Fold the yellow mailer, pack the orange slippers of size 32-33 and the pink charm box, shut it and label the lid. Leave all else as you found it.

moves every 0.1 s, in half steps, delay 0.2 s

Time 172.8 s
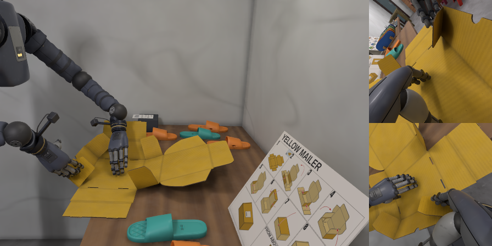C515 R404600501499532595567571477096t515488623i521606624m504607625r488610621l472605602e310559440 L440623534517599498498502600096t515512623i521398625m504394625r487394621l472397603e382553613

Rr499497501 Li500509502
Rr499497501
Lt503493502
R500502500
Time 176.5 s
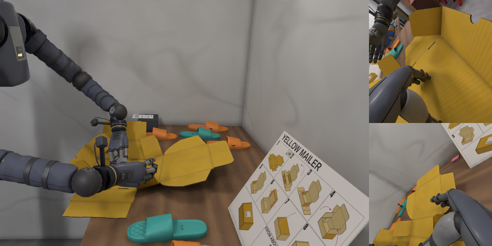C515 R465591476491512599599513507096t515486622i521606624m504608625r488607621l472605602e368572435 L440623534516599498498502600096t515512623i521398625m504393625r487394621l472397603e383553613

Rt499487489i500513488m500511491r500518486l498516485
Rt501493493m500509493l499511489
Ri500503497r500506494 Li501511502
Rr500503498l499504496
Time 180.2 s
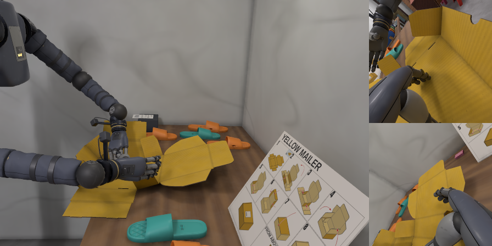C515 R465593489493512599599515505096t515476616i521618617m504617618r488618615l472617593e365575441 L440623534516599498498502600096t515512622i521399625m504394625r487394621l472397603e383553613

R439488506t500501500
R436488499 Li501510502
R433496498501500502500t500505502i500497501m500498500
R435508497t500499500i501500500m500500499l499500500
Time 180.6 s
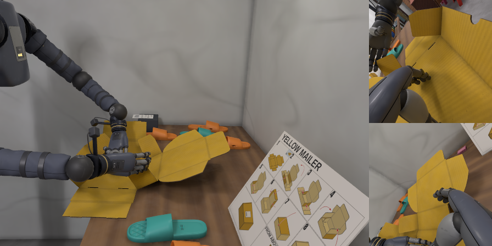C515 R455592494495513599599514503096t515475615i521617618m504617619r489618615l472615594e354575442 L440623534516599498498502600096t515512622i521399625m504394625r487394621l472397603e383553613

R436520499t500500501i500501500
R438530499m500501500r498499501l499501499
R443536499r497499501
R458538498501500493500r496499501e464492506
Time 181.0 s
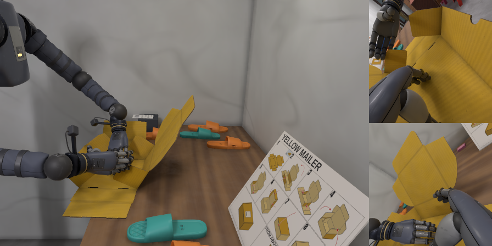C515 R440592494495513599599514503096t515477617i521616618m504617619r490618615l472614595e340573442 L440623534516599498498502600096t515512622i521399625m504394625r487394621l472397603e383553613

R474538498501500486500l500502498e482496501 Lt502496501
R488526499501500490500r495500500
Rl500500499
R504508498r494501499
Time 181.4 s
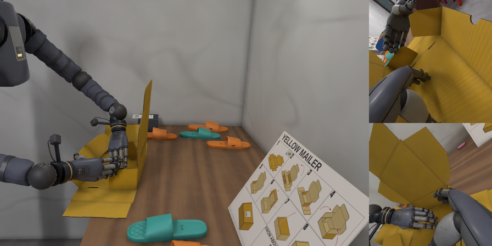C515 R430599494496513599600506503096t515477618i521617618m504617619r490616616l472614595e332572444 L439623534516599498498502600096t515512622i521399625m504394625r487394621l472397603e383553613

hold
Rr494502499l501500500
Rl500500499 Li502510502
Rr494503499l500501499
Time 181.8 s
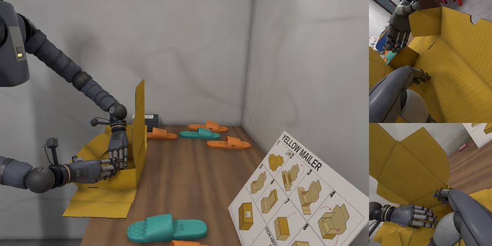C515 R429600494496513599600505503096t515477618i521617618m504617619r489616616l472612596e331572444 L439623534516599498498502600096t515512622i521399625m504394625r487394621l472397603e383553613

Rl499503497
Rr494503499
hold
Rr494503499l499504496
Rr493503499l500502498
Lt503496501
Rl499502498
Rr494503498
Rl499502497
Rl499503497
Rl499503496
Rl499504495
Rl499505495
Rl499505494 Lt503496501
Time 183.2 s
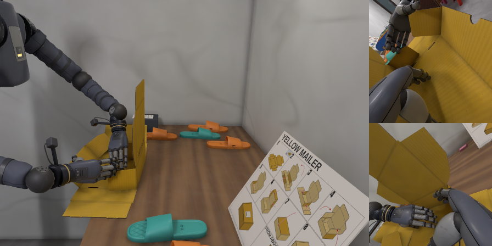C515 R429600494496513599600505503096t515477618i521617618m504617619r488618615l472614595e331572444 L440623534517599498498502600096t515511622i521399625m504394625r487394621l472397603e383553613

Rl499502498
Rl500499500
Rl500499501
Rl500502499
hold
Rl500499500
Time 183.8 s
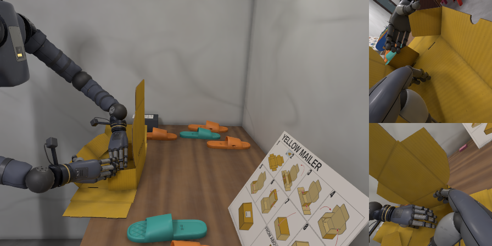C515 R429600494497513599600505503096t515477617i521617618m504617619r488618615l472614595e331572444 L440623534517599498498502600096t515511622i521399625m504394625r487394621l472397603e383553613

Rr493502499l500499501
hold
hold
hold
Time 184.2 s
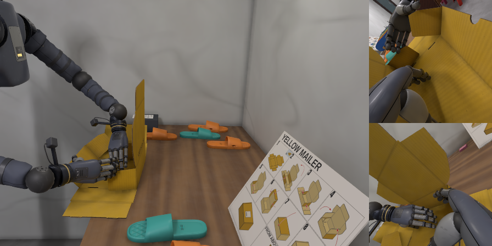C515 R429600494497513599600505503096t515477617i521617618m504617619r487618615l472615594e331572444 L440623534517599498498502600096t515511622i521399625m504394625r487394621l472397603e383553613

hold
hold
Rr494501499
hold
hold
Rr494502500
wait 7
Rr495502499
hold
hold
Rr495502498
hold
hold
hold
hold
hold
Li502510502
hold
Rr495503500
hold
hold
hold
hold
R506510499500498500500t500502500i500497501m500499500r498498501l500498502e508500493
R508514498500498496500t500507503i500494503m500497501r500497501e512502493
R507514496501498493500t500512504i500491503m500496501e511504499
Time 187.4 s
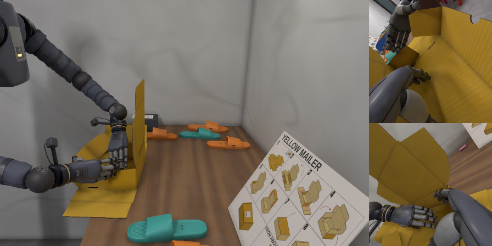C515 R429600494496513599600505503096t515477618i521617618m504617619r488618616l472614595e332572444 L440623534517599498498502600096t515511622i521399625m504394625r487394621l472397603e383553613

R507512496501498493500t500518505i500490503m500495501r498495503l500495504 Lt503496501
R513508495501498497500i500493502
R520506491501498502500t499512503i500495502m500497501
R520506491501498502500t499522502i500489503m500493502r497501500l500499500
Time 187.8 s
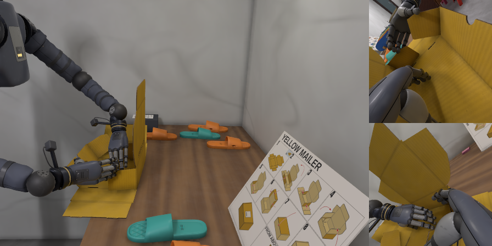C515 R430601494496514599600499504096t517489622i521607622m504613620r490613618l472611597e333572444 L440623534517599498498502600096t515511622i521399625m504394625r487394621l472397603e383553613

R518506495t500529501i500482505m500487504r497499501l500497502
R515508499502498499500t500520501i500487504m500489504
R515510499t499506501i500495502m500494503r498501500
R517510498502498499500t499492502i500503501m500499502r498502500
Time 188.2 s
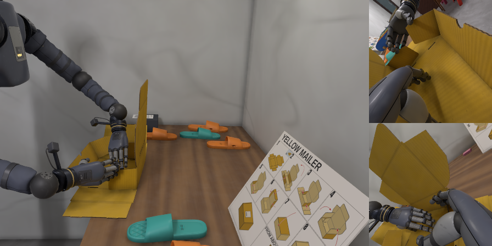C515 R432601492495513599600498505070t517514625i521594626m504605623r491607621l472606601e336573444 L440623534517599498498502600096t515511622i521399625m504394625r487394621l472397603e383553613

R517510498501498497500t498482500i500507499m499500500r498498500l500496502
R515510499501498497500t498477498i500509498l500495503
R513510500501498497500t498485498i500505498m499497500r495499499l500498501
R512512501500498496500i500501498m499496500r495498499l500497502
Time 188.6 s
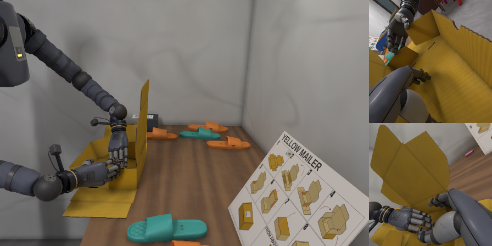C515 R434601492494513599600494507068t517513627i521592628m505599626r492603622l472603603e339574444 L440623534517599498498502600096t515511622i521399625m504394625r487394621l472397603e383553613

R512514501501498493500t497500499i500498499m499495500r496494500l500495502
R512516501501498490500i500496500m500495500r496496500e516504505
R513516502501500488500t496504499i500494500m500495500r496496500l500495502e517504502
R510518501500498487500t495501499m500495500r497497500l500494502
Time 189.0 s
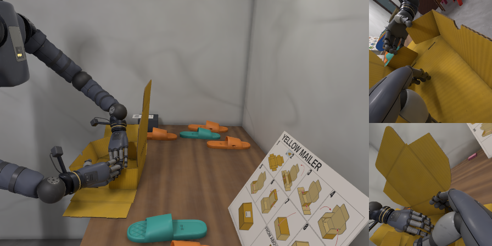C515 R436601492493513599599489508079t519501625i521596625m504595625r491596622l472597606e342575445 L440623534517599498498502600096t515511622i521399625m504394625r487394621l472397603e383553613

R510518501500498484500t494501499i500493500m500495500r497493500l500491502 L497516506t501488504i501513503m500504500r500505500l500501501
R510520501502498478500t493502499m500495500r497496500e524506507 L499492510t500480503i500515501m500512500r500513500l500507504
R505520502502498474500t493503499i500491500m500492500r497494500l500493500e528504501 L500462513t500482502i500513500m500512500r500512500
R504520503501496472500t493502500i500495500m500495500l500495500e532504508 L503424514i500508499m500512500r500512500l500509504
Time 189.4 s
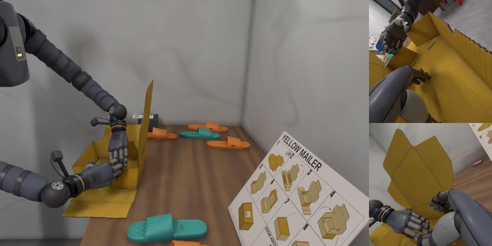C515 R438602492494513599596475509061t522511625i521587625m504588625r491587622l472587609e347576446 L439623534516599499498501600095t515508624i521400626m504397625r487397621l472397603e383553614

R501520502501496472500t493502500i500493500m500492500r497493500l500495500e532506517 L503398514500502500500t499495499m500512500r500511500l500510503
R501518502501498481500t493500500i500495500r497490500l500494500e522506515 L503394526498502501500t500498499i500504500m500505500r500505500l500510502
R499514503501500493500i500495500m500495500r497496500e509504509 L501404545494502501500t500498500m500505500r500504500
Ri500495500m500495500r497495499e502500504 L500424571484502500500t500493500i500504500m500502500
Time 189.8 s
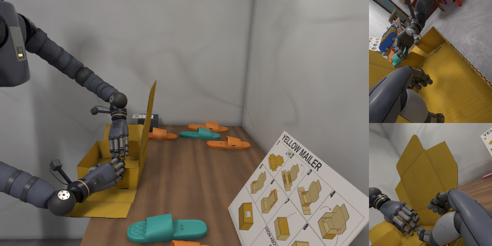C515 R439603492494514599590458512043t521523624i521580625m504581625r490583622l472581609e351577447 L440609537516599500499500600065t515492625i521413625m504411625r487412621l472408608e384547620

R498512501t497508498i500493499m500497499r498495499 L498442592477504499500t501477497i500511499m500507499r500502500
Rt498520494i500488497m500494498 L499454603472504499500t500495500i500503500m500502500
Rt498517495i500490498 L501460606472504499500t500508500i500497500
Rt499503500i500497500m500497500 L502466608474504498500m500498500
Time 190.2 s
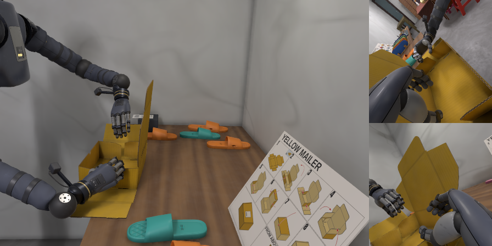C515 R439604492494514599588454512028t518530623i521571625m505574625r490578622l471577609e352577448 L439590553517598487501513599042t516477623i521422625m504418625r487416621l472415609e374539636

R504508498501500502500t498491503i500502501 L502472608475504500500m500499500
Rt498487504i500504501m500501501 L504488609482504501500
R503508501t498483503i500508501m499503501r499496499 L507504610e480486518
Rt499487502r498496499l501499500 L509516604498500501500e491486512
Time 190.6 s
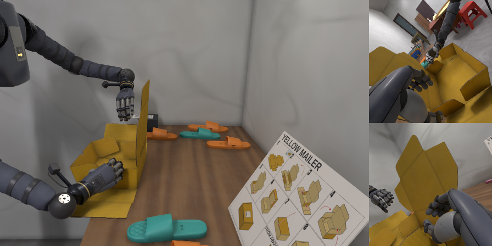C515 R439604492495514599588454511018t516535622i521566624m505570624r490577622l471577609e352577448 L439582576517593468504532595057t515489624i521417625m504417625r487416621l472415609e363538644

Rt499489502i500504501r498495499l502499501 L508514566
Rt499492501
Rt499493500m500501500r498495499
R502500499500500500500t499493500r497495499 L502500499500500500500
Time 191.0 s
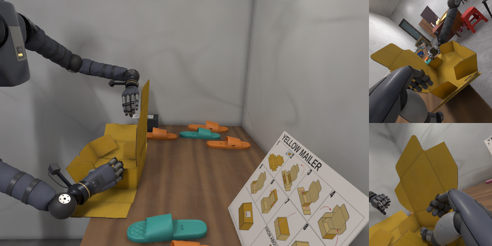C515 R439604492495514599588454511034t515524624i521573625m504573625r490576622l472576609e352577448 L441584593517592465505534594058t515490624i521417625m504417625r487416621l472415609e362536645

Rr497494499
Rt499494500r497495499l503501499
Rr497495499l503502499
Rr497495499
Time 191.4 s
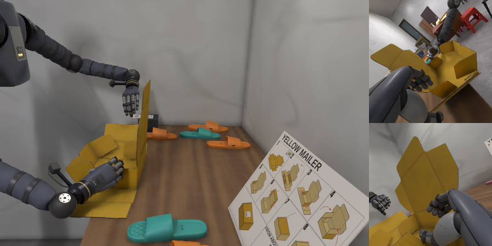C515 R439604492495514599588453511039t515520624i521573626m504574625r488575622l471574610e352577448 L441584593517592465505534594058t515490624i521417625m504417625r487416621l472415609e362536645

Rt499496501l503502500
R500510500r498495499l503502500 L503510519
L505522547
R498512501500500504500l503502500 L507530567
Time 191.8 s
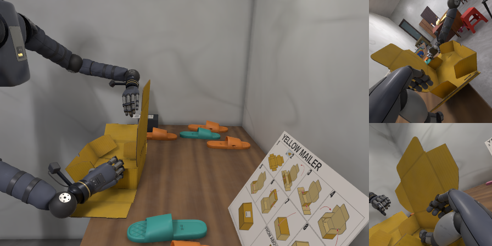C515 R439603492495514599587453511039t515519624i521573626m504574625r487574622l472575609e352577448 L441584593517592465505534594058t515490624i521417625m504417625r487416621l472415609e362536645

R499514503t498497500 L509532570
Rl503503500 L507550546
Rr499495498l503503500 L505580513
R502512499 L503588496503500501500
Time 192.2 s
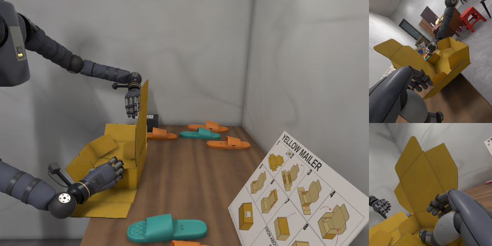C515 R439604492495514599588453511038t516521625i521573626m504574625r487574622l472575609e352577448 L442591607517592465505535594058t515490624i521417625m504417625r487416621l472415609e364538643

Rl504503500 L503572494e519520476
Rt497495500l504504500 L502544495
Rr498496499l503504500
hold
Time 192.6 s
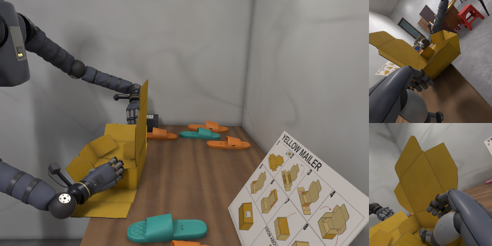C515 R439604492495514599588453511037t516521625i521573626m504574625r488574621l473575609e352577448 L443606607517592466505534594058t515490624i521417625m504417625r487416621l472415609e367542638

Rt497494500l502503499
Rr497496499l501503499
Rl501502499 L502482504
Rt498493500l501502500 L501454506t500501500i500499500m500499500r500499500l500499500
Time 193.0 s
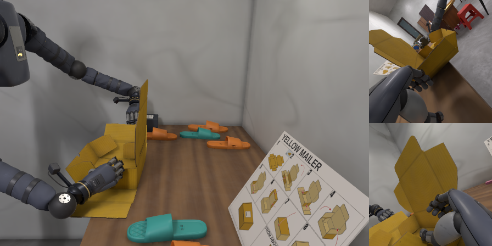C515 R439604492495514599588453511037t515521624i521573626m504574625r488574622l474576609e352577448 L443608606517593466505534594058t515490624i521417625m504417625r487416621l472415609e368543637

L501420502t500510500i500490500m500490500r500491500l501494499
L500396491t500518500i500482500m500482500r500486500l500487497
Rl501502500 L495400457t500520499i500483500m500480500r500484500l500485495e477464533
Rt498493500 L488426411e482478521
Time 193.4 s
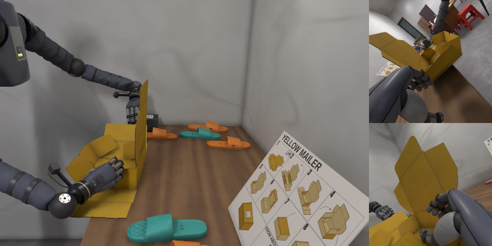C515 R439604492495514599588453511037t515521624i521573626m504574625r488574622l474576609e352577448 L442599607517593466505533594064t515492624i521414625m504414625r487413622l472412609e365540641

Rl501501500 L486458378505500502500i500495499r500493500l500494497e494494506
Rt498492500l502502500 L491482366513500502500i500497499r500495500e514502492
L499502364519498501500e535506481
L504520364524496503500e554510469
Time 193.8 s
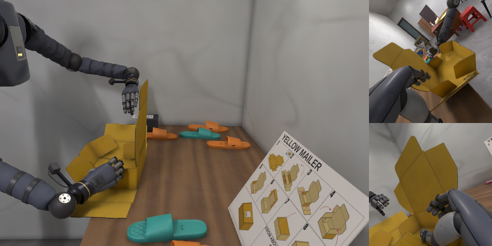C515 R439604492495514599588453511037t515521624i521573626m504574625r487574622l474576609e352577448 L440582587517594470504530595096t515512623i521395625m504394625r487396622l473397603e363535645

Rt498492500l501501501 L505528363529494503500e569510456
L505530363528494501500e580512441
L505544375523496501500
R500512500500500504500t498495500i500499500m500499500r498497499l500503500 L505566388517496502500
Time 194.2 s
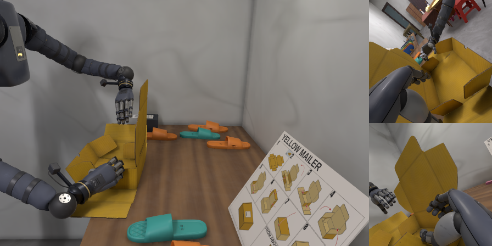C515 R439604492495514599588453511038t515521624i521573626m504574625r487574622l474576609e352577448 L439585562516598486502514599096t515512623i521396625m504394625r487393622l472396602e373536639

R501510502499500512500t500502500i500497500r500499500l499500499 L504582418510498501500
R505506502499498523500t500508499i500495499m500498500l500501499 L502592449
R508502502498498530500t501507499l499500500 L501594477
R510498501500500534500t500501500i500501500m500501500r499500500 L501592490
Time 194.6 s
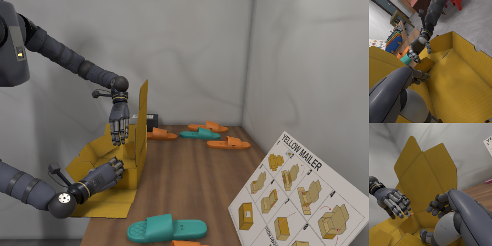C515 R439604492495513599589455511037t515521624i521572626m504573625r488574622l474576609e352577448 L440598539515599500500500600096t515512623i521396625m504394625r487393622l472396602e385542623

R509498500500502534500t500493501i500506500m500503500r499503500l498502500 L501580497
R506498499500502534500t500494501i500504500m500501500r499501500l498500500 L502564499
R506498499498502535500t500491500i500507500m500506500r498507500l499504500 L502548499
R504500498498502535500t500497500i500502500m500501500r498504500l499501500 L500538500
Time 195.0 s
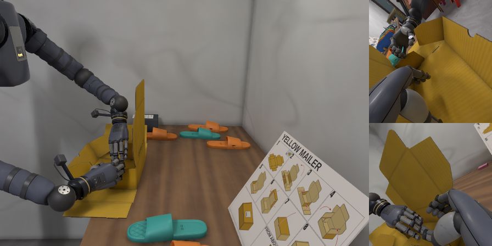C515 R440602493492512599596476511033t515524624i521571625m504573625r489574622l474577609e349576444 L440617535515599500499500600096t515512623i521396625m504394625r487393622l472396602e384551616

R504500498500502534500t500492500i500508500m500507500r497510500l499508500 L500526500
R504500498499502532500t500498500i500502500m500501500r497506500l499503500
R504502498497504529500t500492500i500508500m500508500r496512499l500507500 Li500497499m500498501
R504504498498504522500t500498500i500501500m500501500r496506499l501502500e496486468
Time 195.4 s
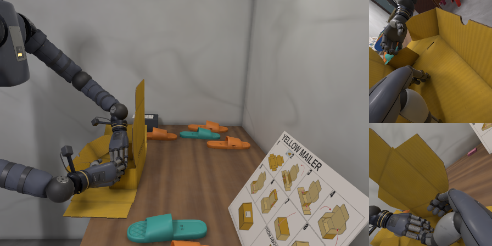C515 R440600493490510599599498510046t515517624i521577625m504577625r489579622l472581609e347573438 L440623535516599498499502600096t515512623i521396625m504395625r487393622l472396602e382553613

R501504497497502515500t500492500i500508500m500508500r495513499l501505500 Le504498498
R501506497498502513500t500499500i500501500m500501500r495507500l501502500 Li501498499m500497501
R500506496499502512500t500492500i500508500m500508500r495513499l500506498
R502508495499502510500t500499500i500501500m500501500r495506500l500502499
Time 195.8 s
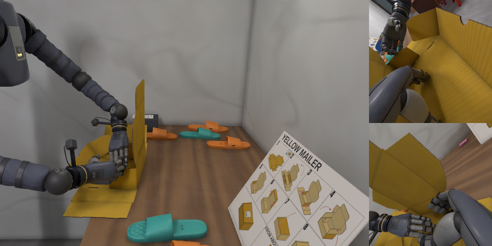C515 R440599493491510599599513508061t515509624i521585625m504585625r489588621l472589609e345570431 L440624535516599498499502600096t514513623i521394624m504395625r487393622l472396602e383553613

R500508496499502510500t500492500i500508500m500508500r494513499l500505498 Lt501499501m500496501
R501508497499502510500t500499500i500501500m500501500r494507500
R501508497498502508500t500492500i500508500m500508500r493514498l499511495 L499518503505500502500m500495501
R498508496t500498500i500501500m500501500r493507499l499507497 Lt502499501
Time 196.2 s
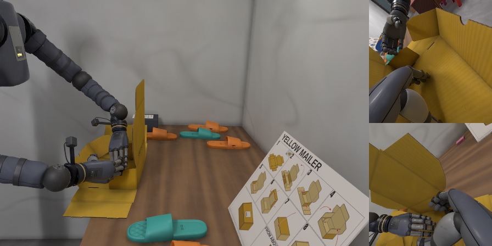C515 R439598493491510599598517507069t515505624i521589625m504589625r489593621l473590609e345569430 L440623535516599498499502600096t515513623i521395625m504395625r487393622l472396602e383553613

R498510496498502505500t500492500i500507500m500508500r493514498l499508496 L501518502i500496499m500495500
R498510496t500498500i500501500m500502500r493508499l500501500 Lm500494500
R497510495t500493500i500506500m500507500r492513497l499504498
R497510495497502504500t500497500i500503500m500502500r493507498l500501499 Li500501500
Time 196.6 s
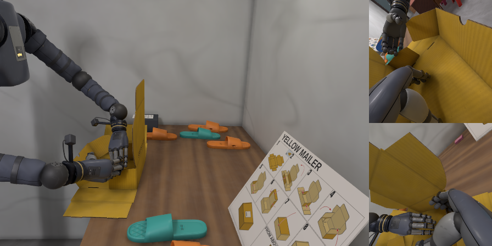C515 R438597493492510599598519506081t515499624i521595625m504595625r488601621l473598606e343568429 L440623535517599498499502600096t515512623i521395624m504395626r487393622l472396602e382553614

R498510496t500494499i500505500m500507500r492511497l500505498 Li500502501
R498510496t500498500i500502500m500503500r492507498l500502499 Lm500494499
R498510496500502504500t501495498i500505498m500506499r492510498l500505497
R498512496t500499500i500501500m500501500r492505499l500501500
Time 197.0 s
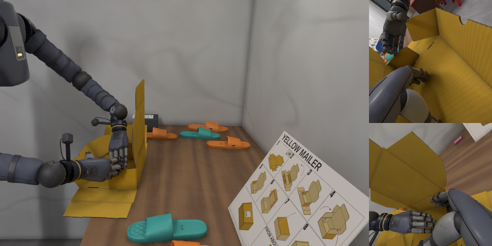C515 R436597493493512599598518505094t515492624i521601625m504601626r488608620l472600604e341568429 L440623535517599498500502600096t515512623i521393624m504395626r487393622l472396602e383553613

R498512496499502503500t500494497i500506497m500506498r492508497l500505497
R496512497497502499500t500497499i500504498m501499500r492503499l500501500
R495514498499502498500t500494497i500507496m501506497r492509495l500505496
R494514501499502498500t500497498i500504498m500504498r492507496l500503498
